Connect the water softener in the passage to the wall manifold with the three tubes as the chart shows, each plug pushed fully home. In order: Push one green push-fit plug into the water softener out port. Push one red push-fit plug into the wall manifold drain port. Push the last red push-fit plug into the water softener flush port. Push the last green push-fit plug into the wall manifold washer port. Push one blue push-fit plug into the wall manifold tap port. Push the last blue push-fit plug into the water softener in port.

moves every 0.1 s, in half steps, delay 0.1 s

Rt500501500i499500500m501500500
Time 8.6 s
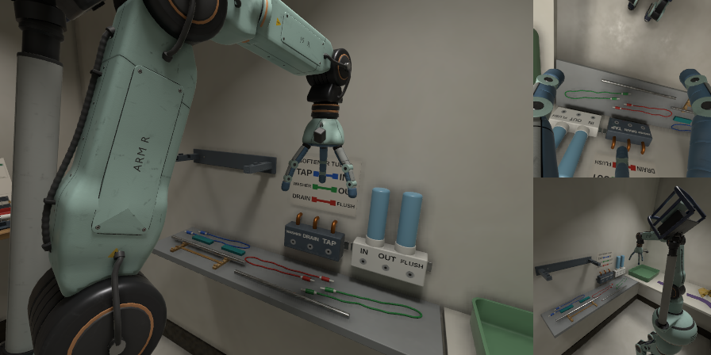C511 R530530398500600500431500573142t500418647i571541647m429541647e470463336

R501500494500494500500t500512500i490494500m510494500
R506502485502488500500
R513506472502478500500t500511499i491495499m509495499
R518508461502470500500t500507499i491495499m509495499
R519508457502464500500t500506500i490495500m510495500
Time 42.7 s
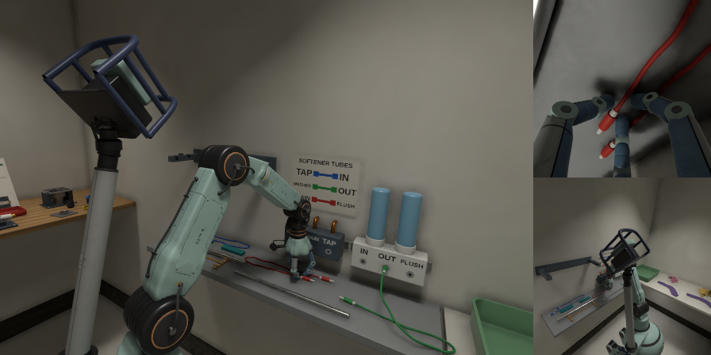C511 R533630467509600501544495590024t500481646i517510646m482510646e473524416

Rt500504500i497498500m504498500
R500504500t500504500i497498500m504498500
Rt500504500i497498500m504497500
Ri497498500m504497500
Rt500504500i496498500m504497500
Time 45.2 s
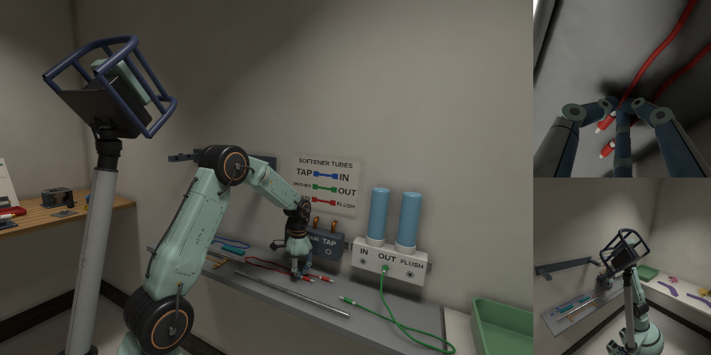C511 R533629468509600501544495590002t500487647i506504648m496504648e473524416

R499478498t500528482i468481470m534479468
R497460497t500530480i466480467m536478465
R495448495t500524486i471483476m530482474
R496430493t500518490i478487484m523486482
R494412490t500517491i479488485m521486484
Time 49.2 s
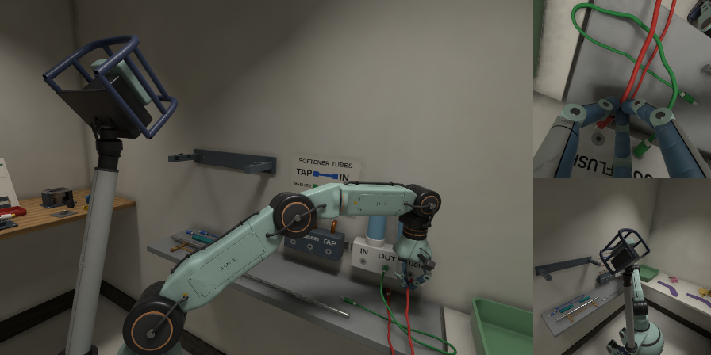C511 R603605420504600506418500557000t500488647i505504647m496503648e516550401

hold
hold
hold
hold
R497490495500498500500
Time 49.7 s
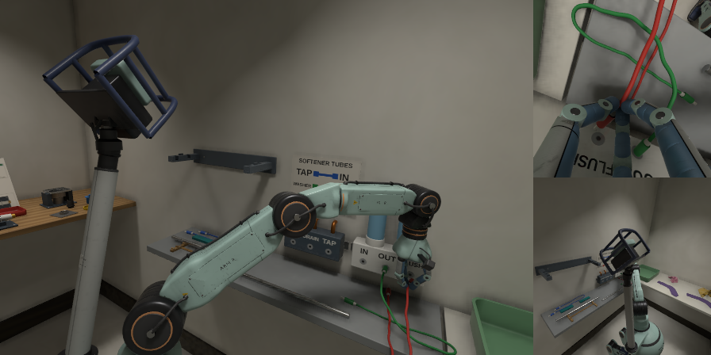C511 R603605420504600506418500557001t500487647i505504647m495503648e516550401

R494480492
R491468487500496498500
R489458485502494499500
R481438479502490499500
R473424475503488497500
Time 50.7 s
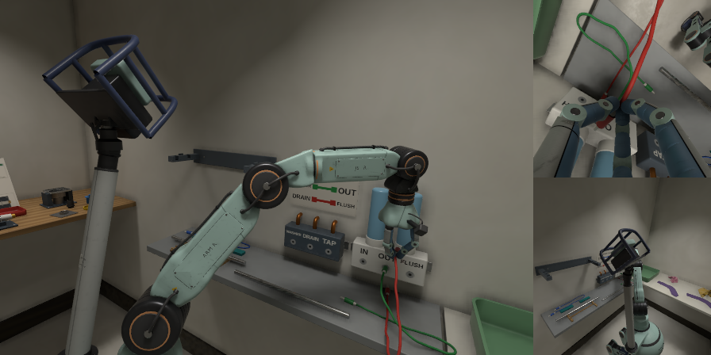C511 R586578416507599510409502541001t500487647i505504648m495503648e499532398

R411492548500488502500t500527482i469481471m534480468
R413498550500488502500t500530480i466479467m536478464
R413498550500488502500t500532477i464478462m538477459
R410498551500488502500
R410498551500488500500
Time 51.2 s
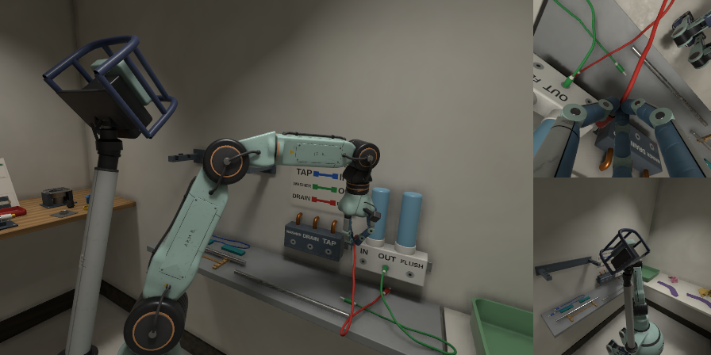C511 R561577429506599511405502530000t500488647i505504647m496503648e476520402

R413500550500488500500
R413498550501488502500
R413498550501486502500
R411500549500486502500
R410500551500488502500
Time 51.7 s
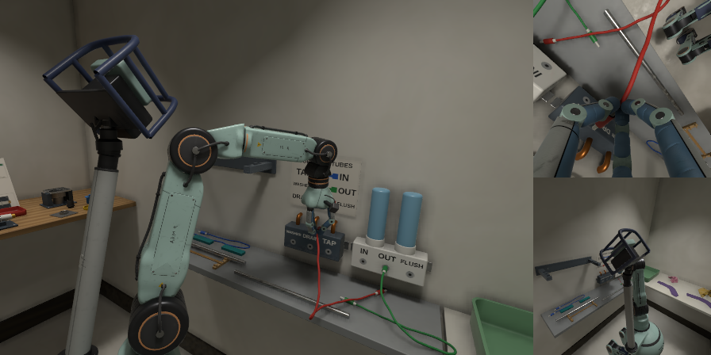C511 R537577442504599511402502518000t500488647i505504647m496503648e457514399

R412498552501488502500
R417498549501488502500
R423500544500490502500
R437500536500492500500
R454498527502494500500
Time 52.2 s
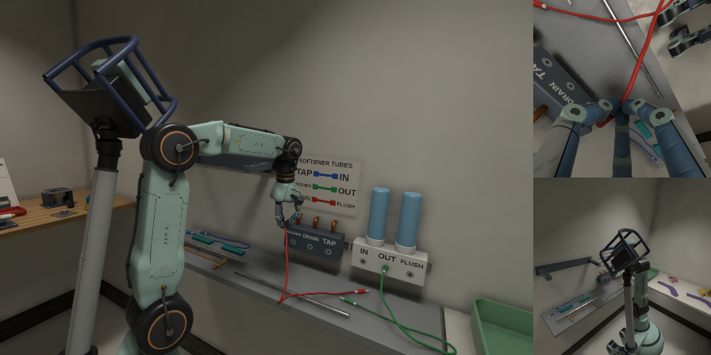C511 R514577455503599511400502508000t500488647i505504647m496503648e447512393

R466500520501494502500t500530480i466479466m536479463
R476500514t500524485i472482475m531482472
Rt500519490i478486483m524486481
Rt500517492i481487486m522487484
R500500500t500517491
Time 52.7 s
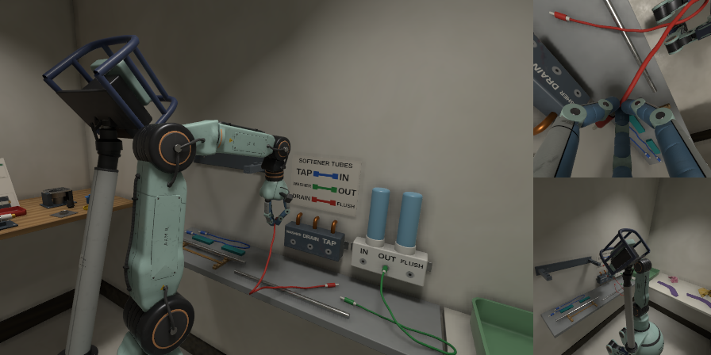C511 R508577459502599512400502505000t500487647i505505647m495503648e446512390

hold
hold
hold
hold
hold
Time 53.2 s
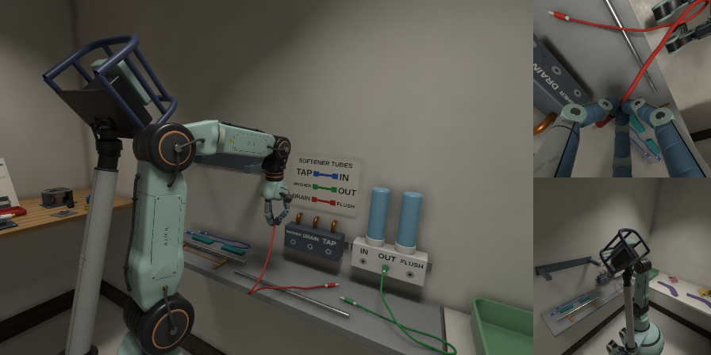C511 R507577459502599512400502505001t500487648i505505647m495503648e446512390

R508504502500502500500
R518510503500504500500
R526516503500506500500
R535520501500510500500
R549530502500514500500
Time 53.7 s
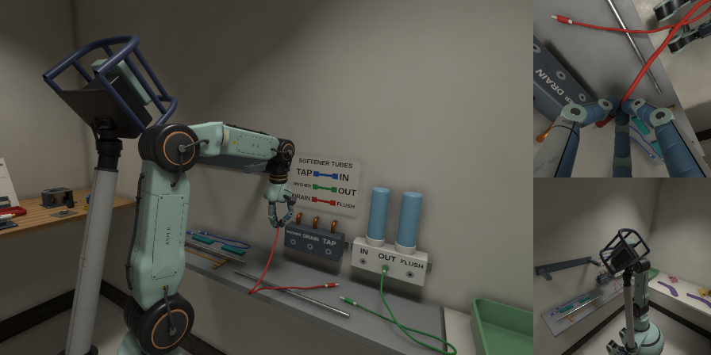C511 R512579460503599512400502508001t500487648i505505647m495503648e448512392

R559538505500516498500
R563550506499518498500
R560558507499520498500t500521488i477485481m526485479
R549564509500518498500t500524486i473483477m529483475
R537566507500514498500t500526483i470481473m532481470
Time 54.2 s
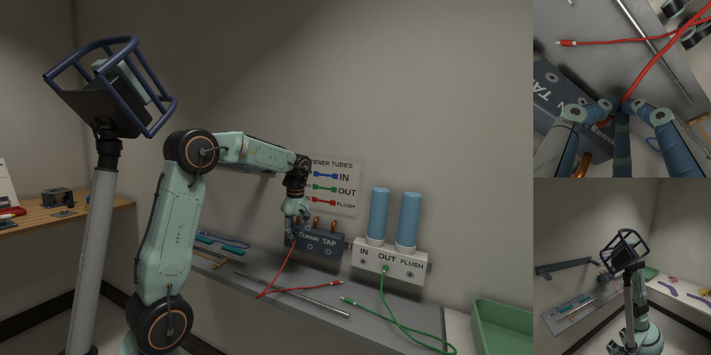C511 R527592461505599511403502524001t500487648i505505647m495503648e457514400

R523558506500510498500t500529481i468480469m535479466
R513544505500508500500t500531478i465478464m537478461
R507530504500506500500t500532477i464477462m538478459
R505522503t500528482i469480471m534480468
R504512501500502498500t500522487i475484479m528484477
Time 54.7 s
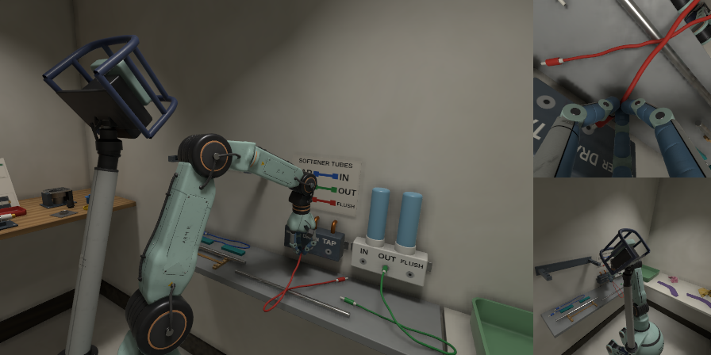C511 R533605463506599510405502532000t500488647i505504647m496503648e463517405

Rt500517491i481487486m522487484
hold
hold
hold
R501500504
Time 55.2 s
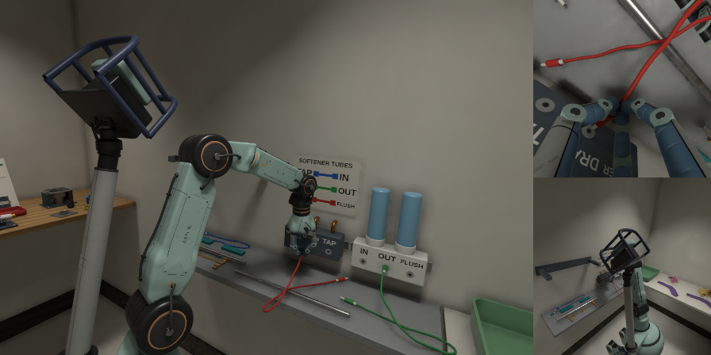C511 R533606463507599510406503533001t500487648i505505647m495503648e464517406

R504500509
R506502510502502500500
R505502505
hold
hold
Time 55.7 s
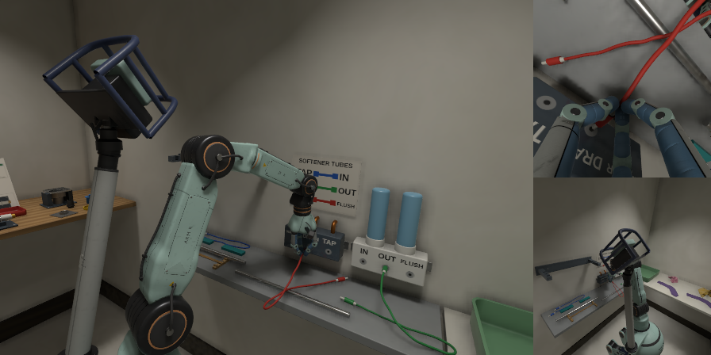C511 R534606464506599511406502534001t500487648i505505647m495503648e465518406

R502498500
R503498503
R503498503
R503500505
R504500507
R504500507
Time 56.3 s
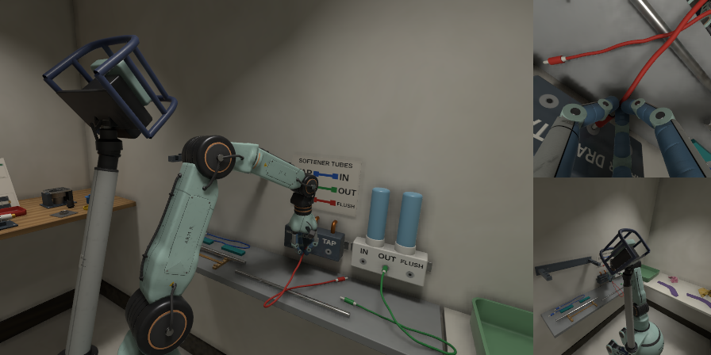C511 R535605465506599511406502534001t500487648i505504647m495503648e465518407

R505500505
Rt500521488i477485481m526485479
Rt500524486i473483477m529483475
Rt500526483i470481473m532481470
Rt500529481i468480469m535480466
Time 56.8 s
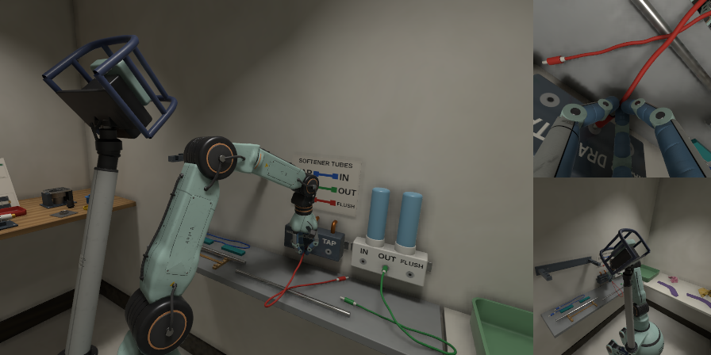C511 R535606466506599511406502534001t500487648i505504647m496503648e466518408

Rt500531478i465478464m537478461
Rt500533477i464478462m538478459
hold
Rt500532477
R500498500
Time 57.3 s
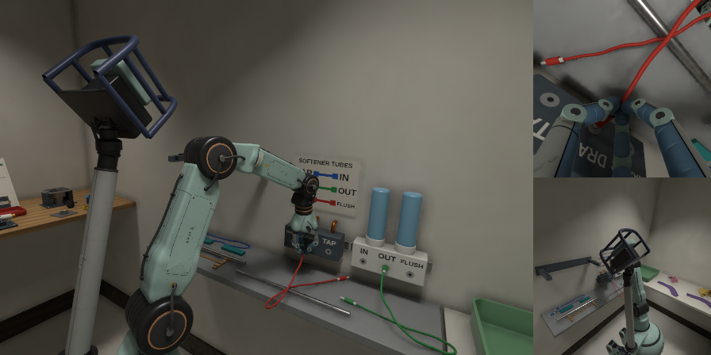C511 R535606466506599511406502534000t500488647i505505647m496503648e466518408

R497500497
R496500493
R494500490t500528482i468480470m534480467
R496500493t500523487i474483478m528484476
Rt500517491i481487486m522487484
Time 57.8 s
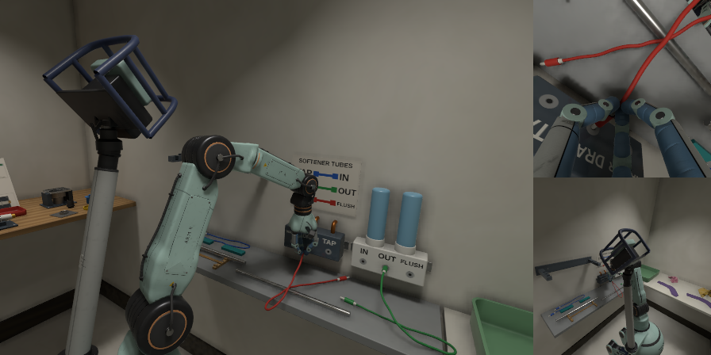C511 R534605464506599511406502534000t500488647i505504647m496502648e465518407

hold
hold
hold
R500502500
R500502502
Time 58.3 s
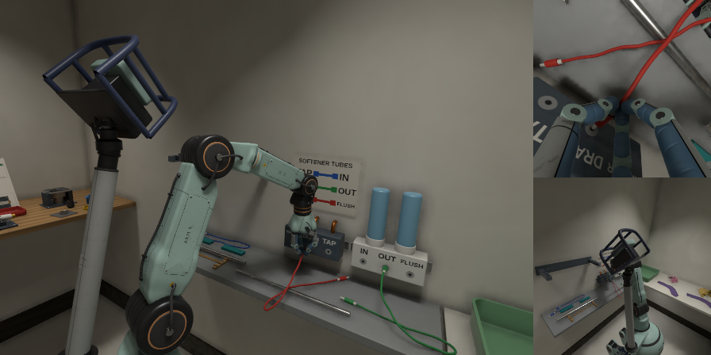C511 R534605464506599511406502534001t500487648i505505647m495503648e465518406

R503502505
R504500507
R506500510
R505500512500500500500t500519489i479486483m524486481
Rt500522487i475484479m527484477
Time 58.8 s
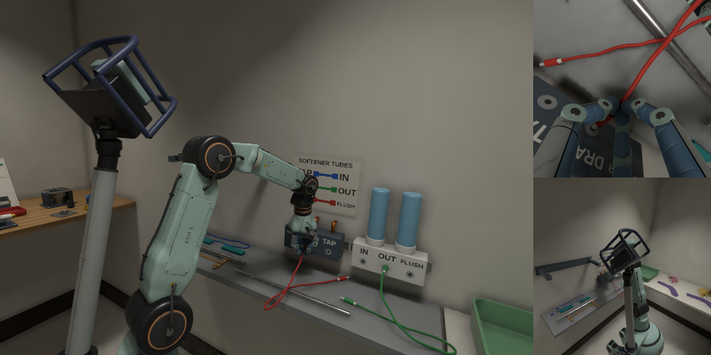C511 R534606465506599511406502534001t500487648i505505647m495503648e466518407

Rt500525485i472482476m531482473
Rt500528482i469480471m533480468
Rt500530480i466479467m536479464
Rt500533477i464477462m538477459
R503500503
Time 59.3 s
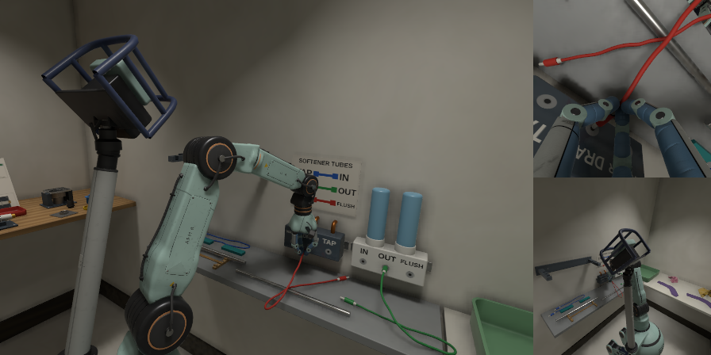C511 R534606465506599510406502534000t500487647i505505647m496503648e466518408

R500500498t500532477
R499500498
R499500498
R499498498t500530479i466479466m536479463
Rt500525485i472482475m531482473
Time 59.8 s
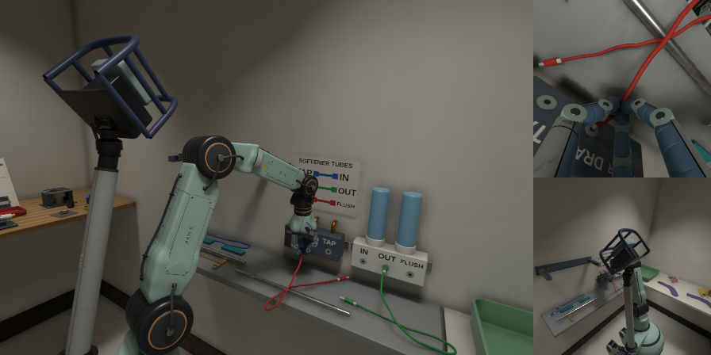C511 R534606465506599511406502534000t500488647i505505647m496502648e465518407

Rt500519489i478486483m524486481
Rt500517491i481487486m522487484
hold
hold
hold
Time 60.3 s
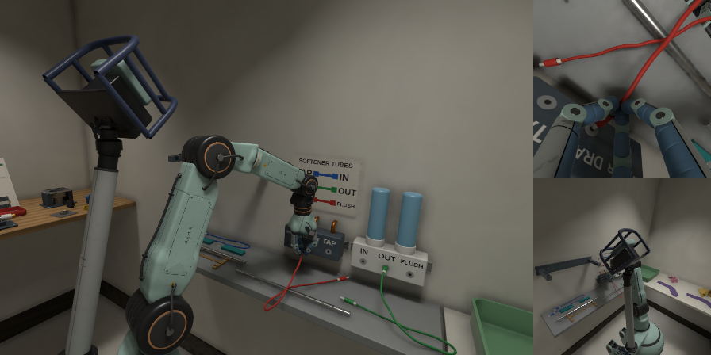C511 R534606465506599511406502534001t500487648i505505647m495503648e465518407

R502502500
R503502503
R505500505
R506498510
R505500512t500521488i477485481m526485479
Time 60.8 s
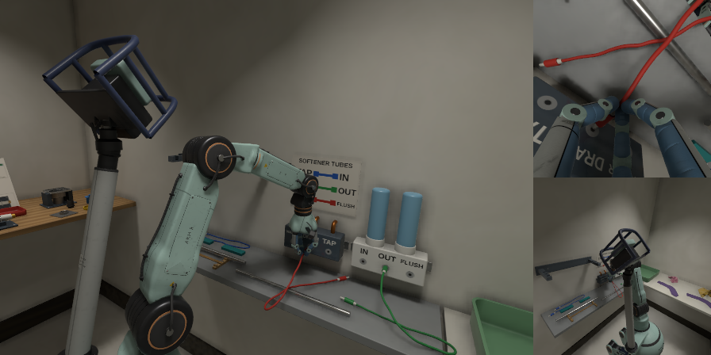C511 R534606465506599511406502534001t500487648i505505647m495503648e466518407

R506500510t500524486i473483478m529483475
Rt500526484i470481474m532481471
Rt500529481i468480469m535479466
Rt500531478i465478464m537478461
R504502507t500532477i464477462m538477459
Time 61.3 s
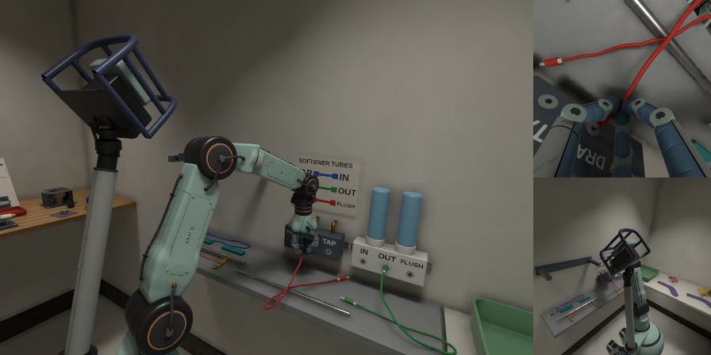C511 R535606465506599510406502534000t500487647i505505647m496503648e466518408

R501500502
R499500498
R499500496
R499500496
Rt500528482i469480471m534481468
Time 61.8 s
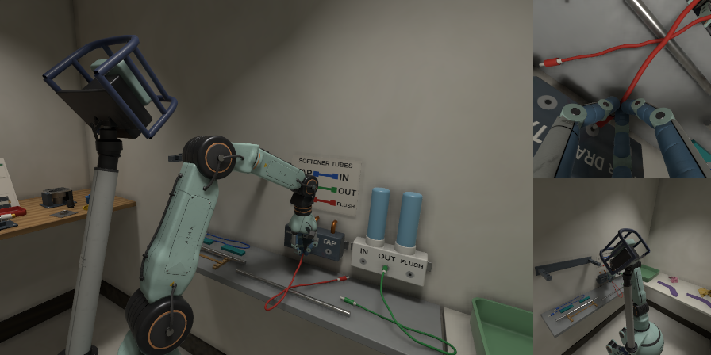C511 R534606465506599511406502534000t500488647i505505647m496502648e466518407

R498500500t500522487i475484479m528484477
Rt500517491i481487486m522487484
hold
hold
hold
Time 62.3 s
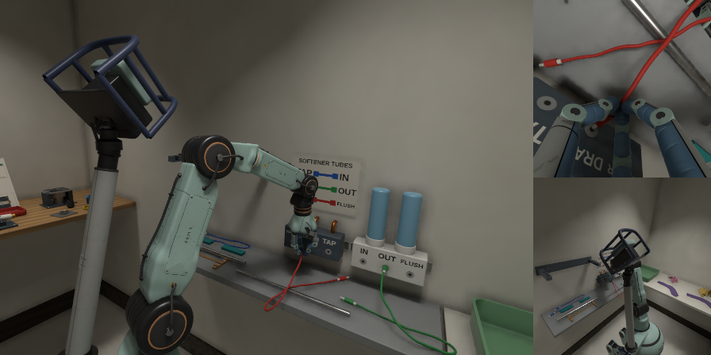C511 R534606464506599511406502534001t500487647i505505647m495503648e465518407

R500498500
R500496500
R500496498
R500496498
hold
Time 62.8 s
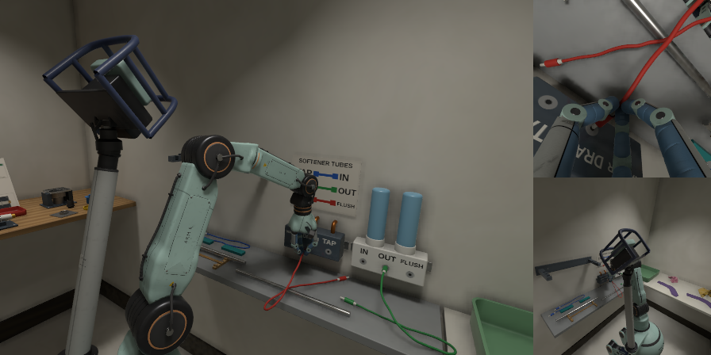C511 R534605464506599511406502534001t500487648i505505647m495503648e465518407

hold
hold
R500502502
hold
R501500502
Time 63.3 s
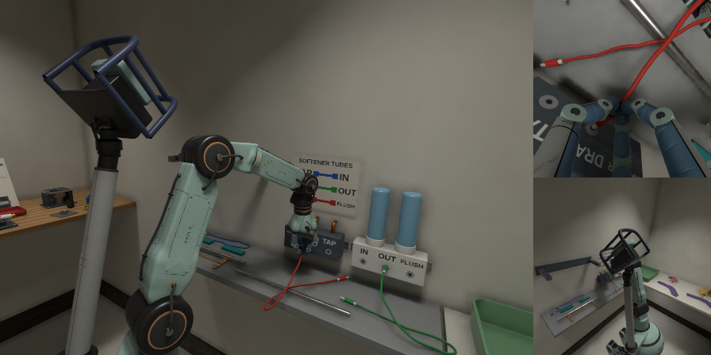C511 R534605464506599511406502534001t500487648i505505647m495503649e465518407

R501500502
R503500505
R504500507
hold
R501500502
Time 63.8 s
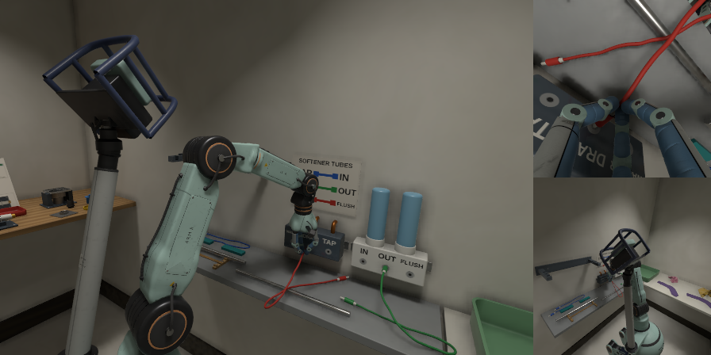C511 R535605465506599511406502534001t500487648i505505647m495503648e466518407

hold
hold
R505500505t500519489i479486483m524486481
R508498508t500522487i475484480m528484477
R511498513t500525485i472482476m531482473
R512498518t500528482i469480471m534480468
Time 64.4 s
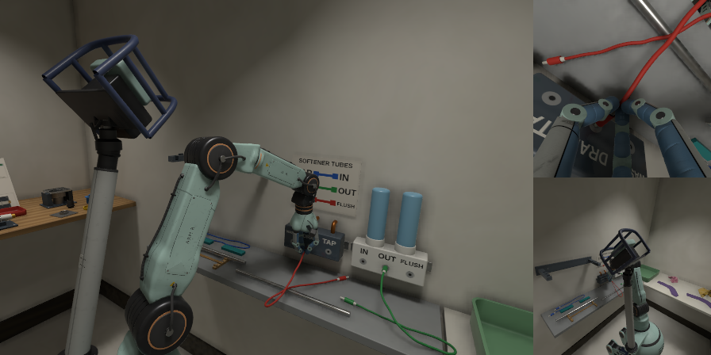C511 R536605466506599511406502534001t500487647i505505647m495503648e467519408

R512500519t500530480i466479467m536479464
R513498522t500533477i464477462m538478459
R514500524
R515500522t500531479i465478465m537478462
R513498522t500527482i469480471m533480468
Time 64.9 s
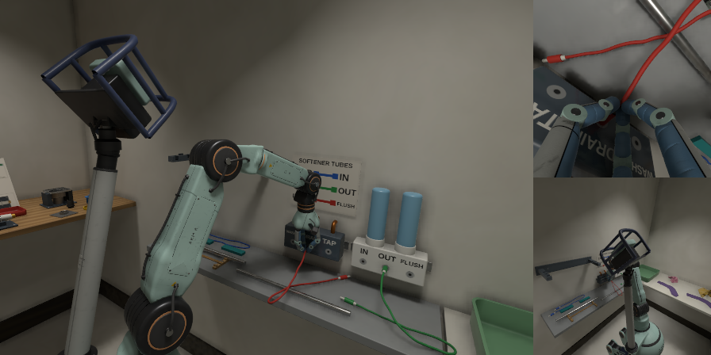C511 R537605469505599510406502534000t500488647i505505647m496504648e469520410

R515500522t500523486i473482477m530482474
Rt500520489i477485482m525484480
R510502517t500514492i480487486m519486485
R500502506t500509496i482491490m511489491
R495502497t500505498i486494493m506491495
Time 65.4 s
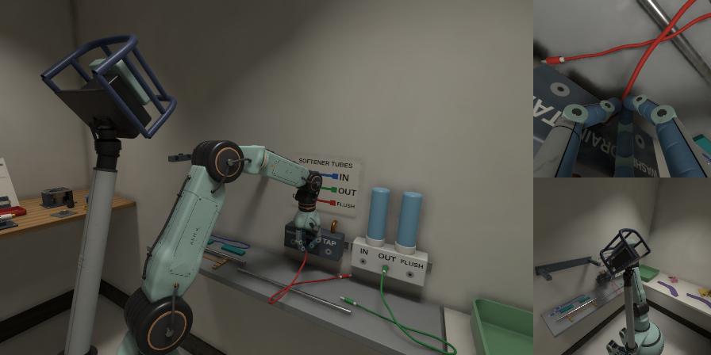C511 R538604470506599510406502535002t500490646i511504649m500505647e470521411

R492502490m506492495
R491502485
hold
R498502493t500506497i487493492m509494494
Rt500506497i486493492m511494493
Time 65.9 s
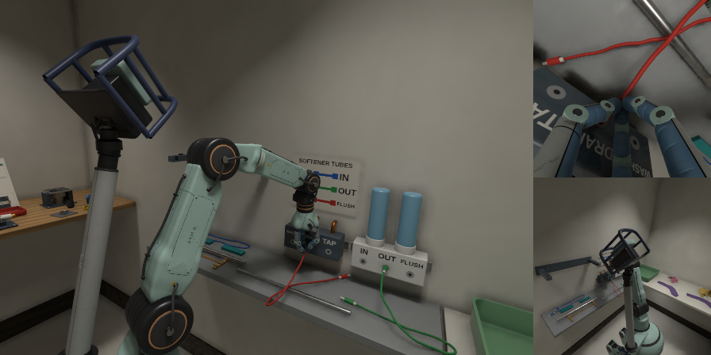C511 R537604468506599511406502534000t500491646i508503649m498501647e468519409

Rt500507496i485493491m512494492
Rt500508496i484493491m513493492
Rt500509496i483492490m514492491
Rt500510495i482492489m515492490
Ri481491488m517491489
